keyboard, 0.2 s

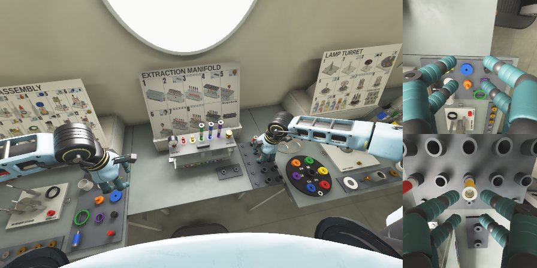R 269 625 319, 0 100 -1, 18 -1 -98, 25, tips 18 -20 131, 19 21 131, -19 21 131, -19 -20 131. L -266 498 169, 0 100 0, 21 0 -98, 32, tips 19 24 131, 19 -24 131, -19 -24 131, -19 23 131. Base. Head -5 55. Camera 718, 0 82 57, 100 0 0

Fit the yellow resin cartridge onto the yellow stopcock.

R> f6 L> x1
